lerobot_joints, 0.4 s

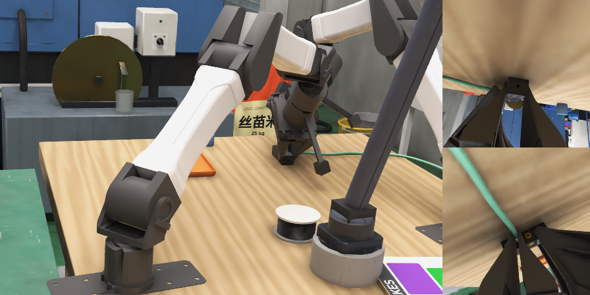R joints 7 47 64 76 58 -70, 467 -193 867, -18 52 -84, -94 17 30, 6. L joints 56 55 55 38 119 37, 434 -155 866, 66 -13 -74, 19 98 -1, 24. Camera -721 564 1300, 86 -42 -30, -42 -90 7
{"right_j1.pos": 7.1, "right_j2.pos": 47.0, "right_j3.pos": 64.0, "right_j4.pos": 76.5, "right_j5.pos": 57.7, "right_j6.pos": -70.3, "right_grip.pos": 7, "left_j1.pos": 56.2, "left_j2.pos": 54.8, "left_j3.pos": 54.5, "left_j4.pos": 37.6, "left_j5.pos": 118.5, "left_j6.pos": 36.8, "left_grip.pos": 32}

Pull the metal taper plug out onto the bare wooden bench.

{"right_j1.pos": 6.4, "right_j2.pos": 47.0, "right_j3.pos": 63.9, "right_j4.pos": 77.5, "right_j5.pos": 58.3, "right_j6.pos": -70.5, "right_grip.pos": 0, "left_j1.pos": 56.6, "left_j2.pos": 54.8, "left_j3.pos": 54.8, "left_j4.pos": 36.7, "left_j5.pos": 118.4, "left_j6.pos": 36.5, "left_grip.pos": 19}
